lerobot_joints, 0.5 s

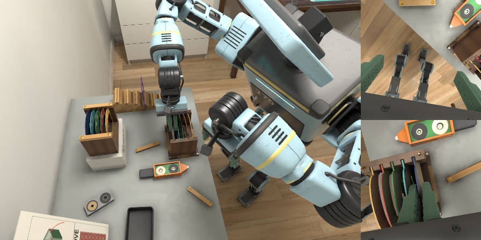R joints -21 138 47 117 -67 48 -4, 481 -170 128, 14 27 -95, 89 -46 -1, 8. L joints 133 19 -83 97 109 -100 84, 447 37 224, -7 -1 -100, 5 -100 1, 110. Torso joints 378. Base. Camera 760 247 860, -36 -47 -81, -81 59 1
{"right_j1.pos": -21.2, "right_j2.pos": 138.0, "right_j3.pos": 47.0, "right_j4.pos": 117.0, "right_j5.pos": -67.4, "right_j6.pos": 48.4, "right_j7.pos": -3.9, "right_grip.pos": 7, "left_j1.pos": 133.5, "left_j2.pos": 19.0, "left_j3.pos": -83.0, "left_j4.pos": 97.1, "left_j5.pos": 109.5, "left_j6.pos": -99.6, "left_j7.pos": 83.9, "left_grip.pos": 100, "t1.pos": 378.0, "forward.pos": 0.0, "left.pos": 0.0, "turn_left.pos": 0.0}

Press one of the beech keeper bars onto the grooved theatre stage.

{"right_j1.pos": -18.4, "right_j2.pos": 135.4, "right_j3.pos": 48.3, "right_j4.pos": 114.9, "right_j5.pos": -63.3, "right_j6.pos": 53.3, "right_j7.pos": -8.5, "right_grip.pos": 8, "left_j1.pos": 121.8, "left_j2.pos": 19.3, "left_j3.pos": -87.0, "left_j4.pos": 83.7, "left_j5.pos": 107.8, "left_j6.pos": -97.1, "left_j7.pos": 77.6, "left_grip.pos": 100, "t1.pos": 378.5, "forward.pos": 0.1, "left.pos": 0.2, "turn_left.pos": 0.0}
